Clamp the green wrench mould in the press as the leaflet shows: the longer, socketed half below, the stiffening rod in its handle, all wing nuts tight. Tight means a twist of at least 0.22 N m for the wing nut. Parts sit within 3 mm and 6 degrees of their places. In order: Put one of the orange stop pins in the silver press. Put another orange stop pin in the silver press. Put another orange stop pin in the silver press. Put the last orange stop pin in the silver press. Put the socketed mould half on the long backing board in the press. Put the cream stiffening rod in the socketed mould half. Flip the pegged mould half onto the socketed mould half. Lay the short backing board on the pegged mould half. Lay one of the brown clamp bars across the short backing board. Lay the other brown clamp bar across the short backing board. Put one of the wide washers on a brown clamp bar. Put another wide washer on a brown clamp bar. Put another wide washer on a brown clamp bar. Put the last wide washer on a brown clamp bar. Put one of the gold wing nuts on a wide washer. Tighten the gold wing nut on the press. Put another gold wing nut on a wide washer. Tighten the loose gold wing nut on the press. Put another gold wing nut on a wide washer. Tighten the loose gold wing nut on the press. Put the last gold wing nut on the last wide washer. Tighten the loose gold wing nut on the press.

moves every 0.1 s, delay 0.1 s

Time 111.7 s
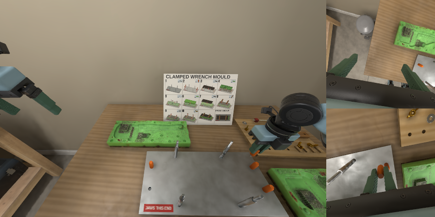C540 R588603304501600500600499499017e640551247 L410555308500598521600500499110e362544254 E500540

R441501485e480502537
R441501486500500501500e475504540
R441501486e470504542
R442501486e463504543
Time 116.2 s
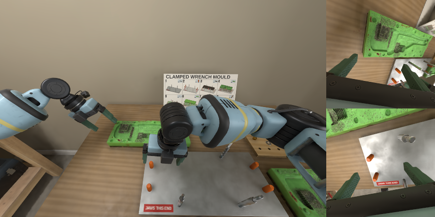C540 R500603297482598500598518499110e583557296 L437598331549587499587451499110e371564266 E500540

R534495545500501513500e546505480
R534494545500501513500 Le499498500
R534493545501500513500
R531495541501500511500
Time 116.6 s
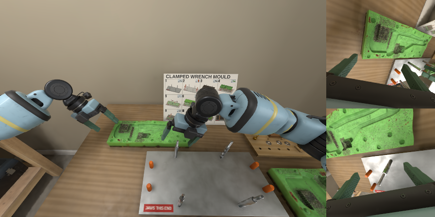C540 R516600317462593500593538498110e604560287 L437598332550587499587450499110e372564267 E500540

R526497534500500509500 L500500500
R518497524500500507500
R510498515500500504500
R505499507
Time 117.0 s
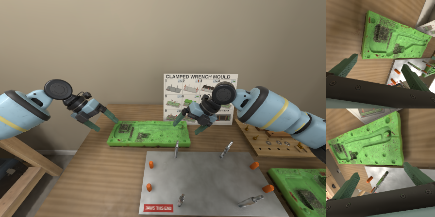C540 R526598330451587500587549499110e611562282 L437598332550587499587450499110e372564266 E500540

hold
hold
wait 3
R500500499
hold
